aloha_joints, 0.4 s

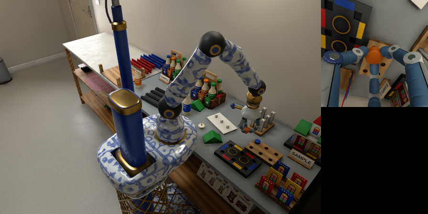R joints 45 23 14 119 -8 39 -16, 387 -218 132, 0 0 -100, 98 -19 0, 23, tips 0 -20 146, 16 10 146, -17 10 146. Torso joints 593. Base. Camera -471 -646 947, 47 64 -60, 79 -62 -4
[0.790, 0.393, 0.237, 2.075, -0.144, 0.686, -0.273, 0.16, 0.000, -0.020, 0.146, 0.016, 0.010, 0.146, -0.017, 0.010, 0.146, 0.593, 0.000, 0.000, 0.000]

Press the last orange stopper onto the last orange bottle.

[0.662, 0.189, 0.303, 2.236, -0.077, 0.735, -0.106, 0.06, 0.000, -0.007, 0.140, -0.001, -0.001, 0.137, 0.000, 0.000, 0.137, 0.593, 0.000, 0.000, 0.000]
